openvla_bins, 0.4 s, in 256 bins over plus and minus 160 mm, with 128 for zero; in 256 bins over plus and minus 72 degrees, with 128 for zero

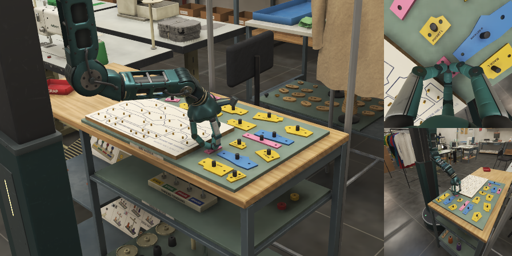R 62 48 1532, 24 88 41, -49 47 -73, 7, tips 0 -11 151, 10 6 152, -11 6 152. Base. Camera 725, -5 -91 -42

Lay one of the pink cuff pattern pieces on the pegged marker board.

127 120 124 128 128 128 0 128 128 128 128 128 128 128 128 128 128 128 128
